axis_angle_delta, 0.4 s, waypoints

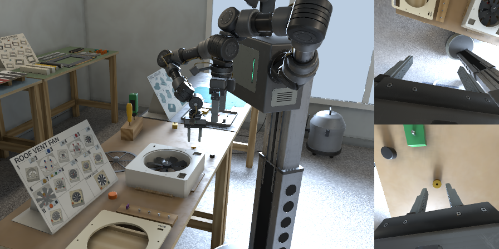R 194 -333 54, 0 0 -100, 94 -34 0, 44. L 397 315 457, 0 0 -100, -61 -79 0, 110. Base. Camera 930 1346 878, -35 -86 -38, -93 37 3

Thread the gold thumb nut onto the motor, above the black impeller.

right position: 0.0 -0.1 -3.9; rotation: 0.66 0.44 -0.61 0.1
left position: 0.1 0.1 -0.1
base: 0.0 0.0 0.0
